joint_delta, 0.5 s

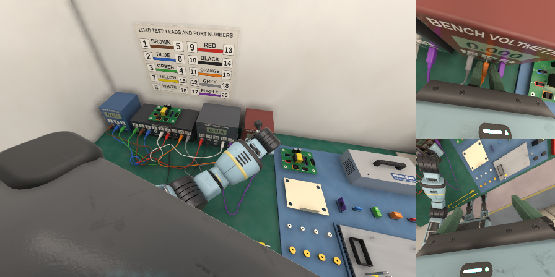R joints 130 43 -75 104 -61 115 -110, 378 -210 494, 0 0 -100, 0 -100 0, 110. L joints 50 -12 -25 64 -16 -79 43, 618 62 50, 51 15 -85, 27 -96 -1, 17. Torso joints 493. Base. Head 28 47. Camera 117 37 616, 60 31 -73, 46 -89 0

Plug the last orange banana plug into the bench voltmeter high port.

L489500500521501484497483 B500500500
